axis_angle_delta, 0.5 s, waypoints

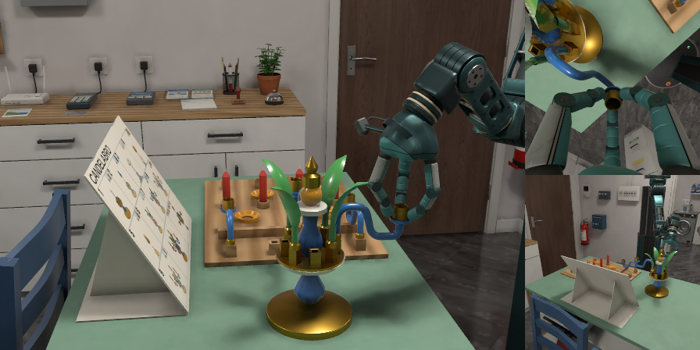R 564 40 195, 5 -3 -100, -96 29 -6, 27, tips 0 -22 153, 18 11 152, -20 11 152. Base. Camera 1272 676 571, -53 -78 -32, -83 56 -1

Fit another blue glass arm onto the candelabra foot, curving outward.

position: 0.3 -0.7 4.4; rotation: -0.01 0.00 -1.00 2.0; gripper: 4.3; thumb: 0.0 -0.8 0.0; index: 0.8 0.5 0.0; middle: -0.6 0.3 0.0
